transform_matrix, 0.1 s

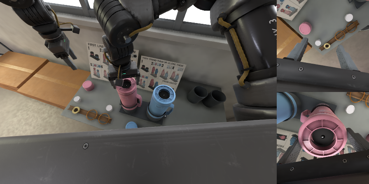R 382 41 310, 0 0 -100, -14 99 0, 105. L 500 300 361, 0 0 -100, -96 -27 0, 70. Base. Camera 116 -4 693, 49 -3 -87, -6 -100 0
right matrix: -0.990 -0.142 0.002 0.382 -0.142 0.990 0.002 0.041 -0.003 0.002 -1.000 0.310; gripper: 0.105
left matrix: 0.271 -0.962 -0.004 0.500 -0.962 -0.271 0.001 0.300 -0.002 0.003 -1.000 0.361; gripper: 0.070
base: 0.000 0.000 0.000

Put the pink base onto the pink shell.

right matrix: -0.935 0.355 0.003 0.382 0.355 0.935 0.001 0.040 -0.002 0.002 -1.000 0.307; gripper: 0.095
left matrix: 0.271 -0.962 -0.004 0.500 -0.963 -0.271 0.000 0.300 -0.001 0.003 -1.000 0.361
